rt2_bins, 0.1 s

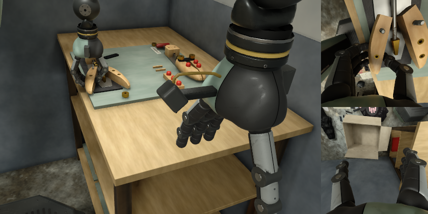R 375 -571 220, 0 0 -100, 0 100 0, 126, tips 0 -75 145, 23 74 147, 0 74 147, -23 74 147. L 334 88 36, -3 2 -100, 96 -29 -4, 28, tips 0 24 144, 23 -21 146, 0 -21 146, -23 -19 146. Base. Camera 181 -767 467, 38 76 -53, 91 -41 6

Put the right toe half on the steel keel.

0 128 128 128 128 128 128 0 128 128 128 128 128 128 128 128 128 128 128 128 128 127 128 128 128 128 226 128 152 140 128 114 134 128 113 134 128 114 134 128 128 128
